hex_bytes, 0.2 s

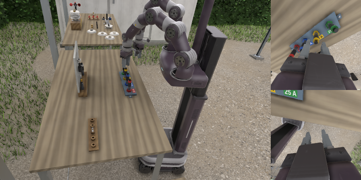R 73 694 1458, 1 100 -1, -56 1 83, 39. L -22 673 1237, -1 100 0, 56 0 83, 39. Base. Camera 815, 5 59 81, 100 -8 0

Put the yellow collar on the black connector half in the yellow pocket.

7FB7FF7FF80080080094B8286A470E80080080096D800800800
